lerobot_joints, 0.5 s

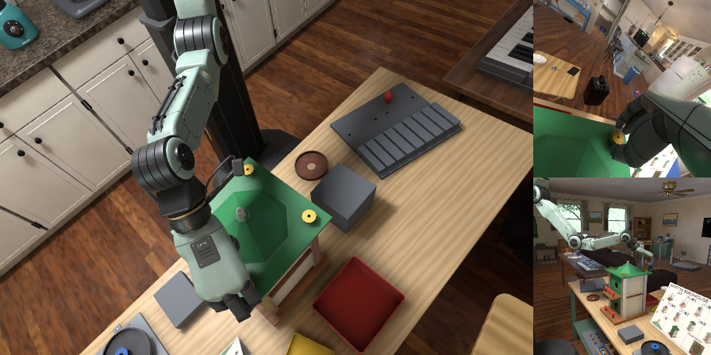R joints 53 37 69 16 -66 -24, 580 -548 343, 7 -6 -100, 86 -51 9, 30, tips 19 31 149, 30 81 150, 8 81 150, -13 48 80. Torso joints 826. Base. Camera 770 -559 915, -43 31 -85, 78 60 -18
{"j1.pos": 53.0, "j2.pos": 36.6, "j3.pos": 68.8, "j4.pos": 15.7, "j5.pos": -65.9, "j6.pos": -24.0, "grip.pos": 26, "thumb_x.pos": 19.3, "thumb_y.pos": 31.2, "thumb_z.pos": 148.9, "index_x.pos": 30.5, "index_y.pos": 80.8, "index_z.pos": 149.6, "middle_x.pos": 8.1, "middle_y.pos": 80.7, "middle_z.pos": 149.9, "ring_x.pos": -13.4, "ring_y.pos": 48.4, "ring_z.pos": 79.9, "t1.pos": 825.8, "forward.pos": 0.0, "left.pos": 0.0, "turn_left.pos": 0.0}

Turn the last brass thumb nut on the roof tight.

{"j1.pos": 55.9, "j2.pos": 48.3, "j3.pos": 48.2, "j4.pos": 30.2, "j5.pos": -74.3, "j6.pos": -56.0, "grip.pos": 27, "thumb_x.pos": 18.9, "thumb_y.pos": 31.2, "thumb_z.pos": 149.0, "index_x.pos": 30.5, "index_y.pos": 81.3, "index_z.pos": 150.1, "middle_x.pos": 8.2, "middle_y.pos": 80.9, "middle_z.pos": 150.0, "ring_x.pos": -13.4, "ring_y.pos": 48.4, "ring_z.pos": 80.2, "t1.pos": 825.8, "forward.pos": 0.0, "left.pos": 0.0, "turn_left.pos": 0.0}
